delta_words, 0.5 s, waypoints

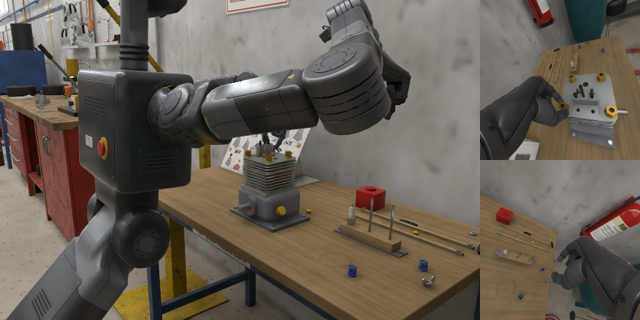R 302 120 870, 0 100 0, 93 0 38, 14, tips 14 27 124, 15 68 125, 7 43 74, -10 40 66, -22 39 59. L 100 263 1234, -10 97 -23, -92 0 40, 5, tips 18 -32 124, 16 -60 125, 7 -45 65, -10 -43 58, -22 -41 52. Base. Camera 1233, 0 24 97, 100 1 0

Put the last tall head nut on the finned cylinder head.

R right 2 down 1 tipaway 0 open 1t499499501i500500500m500501500r500500500l501500498 L right 2 down 1 near 3 tipnear 1 cw 44 close 5t499487496i502511496m500500500r500500499l500500499 B500500500
